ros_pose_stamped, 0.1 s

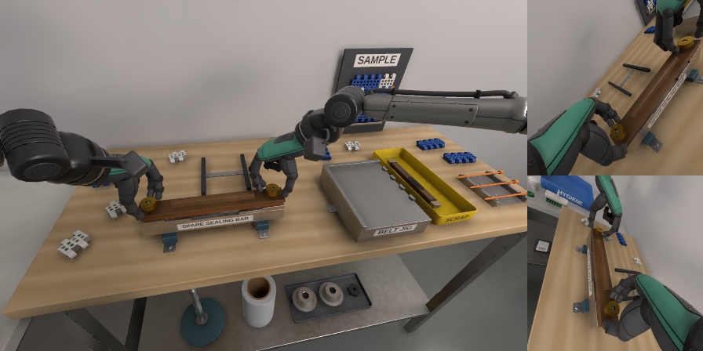R 515 -122 950, -1 0 -100, 58 82 -1, 38, tips 15 20 125, 24 73 126, 6 73 125, -10 40 66, -22 39 60. L 515 131 948, 0 0 -100, -94 35 0, 38, tips 15 -20 125, 24 -74 126, 6 -73 125, -10 -40 66, -21 -39 60. Base. Head -12 31. Camera 149 -18 1293, 76 -17 -63, -20 -98 3
right_pose: {position: {x: 0.5146, y: -0.1218, z: 0.9504}, orientation: {x: -0.302, y: -0.953, z: 0.003, w: 0.005}}
right_gripper: {position: 0.0381}
right_thumb: {thumb_x: 0.0146, thumb_y: 0.0200, thumb_z: 0.1248}
right_index: {index_x: 0.0237, index_y: 0.0732, index_z: 0.1260}
right_middle: {middle_x: 0.0059, middle_y: 0.0729, middle_z: 0.1254}
right_ring: {ring_x: -0.0100, ring_y: 0.0402, ring_z: 0.0657}
right_little: {little_x: -0.0215, little_y: 0.0394, little_z: 0.0596}
left_pose: {position: {x: 0.5151, y: 0.1309, z: 0.9481}, orientation: {x: -0.568, y: 0.823, z: -0.002, w: 0.001}}
left_gripper: {position: 0.0384}
left_thumb: {thumb_x: 0.0149, thumb_y: -0.0201, thumb_z: 0.1246}
left_index: {index_x: 0.0237, index_y: -0.0737, index_z: 0.1258}
left_middle: {middle_x: 0.0062, middle_y: -0.0732, middle_z: 0.1251}
left_ring: {ring_x: -0.0098, ring_y: -0.0400, ring_z: 0.0660}
left_little: {little_x: -0.0213, little_y: -0.0388, little_z: 0.0598}
base: {forward: 0.0000, left: 0.0000, turn_left: 0.000}
head: {pan: -0.202, tilt: 0.549}

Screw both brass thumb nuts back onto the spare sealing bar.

right_pose: {position: {x: 0.5153, y: -0.1212, z: 0.9500}, orientation: {x: -0.110, y: -0.994, z: 0.001, w: 0.002}}
right_gripper: {position: 0.0382}
right_thumb: {thumb_x: 0.0146, thumb_y: 0.0201, thumb_z: 0.1248}
right_index: {index_x: 0.0236, index_y: 0.0733, index_z: 0.1259}
right_middle: {middle_x: 0.0059, middle_y: 0.0726, middle_z: 0.1253}
right_ring: {ring_x: -0.0101, ring_y: 0.0397, ring_z: 0.0661}
right_little: {little_x: -0.0213, little_y: 0.0394, little_z: 0.0597}
left_pose: {position: {x: 0.5164, y: 0.1302, z: 0.9480}, orientation: {x: -0.718, y: 0.696, z: -0.001, w: 0.001}}
left_gripper: {position: 0.0388}
left_thumb: {thumb_x: 0.0148, thumb_y: -0.0195, thumb_z: 0.1246}
left_index: {index_x: 0.0237, index_y: -0.0743, index_z: 0.1255}
left_middle: {middle_x: 0.0063, middle_y: -0.0739, middle_z: 0.1252}
left_ring: {ring_x: -0.0099, ring_y: -0.0400, ring_z: 0.0657}
left_little: {little_x: -0.0209, little_y: -0.0392, little_z: 0.0596}
base: {forward: 0.0001, left: 0.0001, turn_left: 0.000}
